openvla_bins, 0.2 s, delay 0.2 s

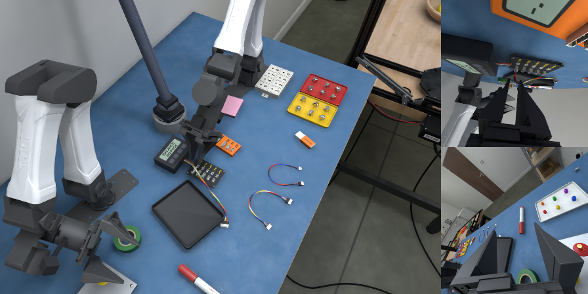R -184 223 666, 92 38 12, -38 93 -5, 75. L -63 29 908, -38 91 15, 86 41 -30, 19. Camera 800, 1 -59 -81

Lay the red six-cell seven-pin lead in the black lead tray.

128 128 128 128 128 128 255 127 131 131 130 128 128 54
